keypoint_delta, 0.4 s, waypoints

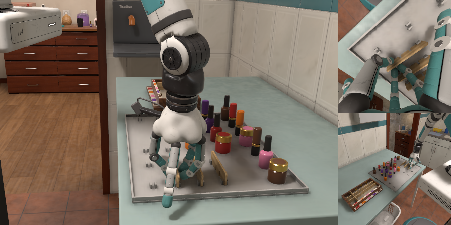R 27 359 669, -2 99 14, 99 0 14, 15, tips 0 -16 146, 113 -37 129, 9 12 147, -9 12 146, -112 -37 129. Base. Camera 394, 1 33 94, 100 -3 0

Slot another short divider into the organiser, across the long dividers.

R500500500511499501490499498t500505500i500500500m496494500r503497500l500500500 B500500500
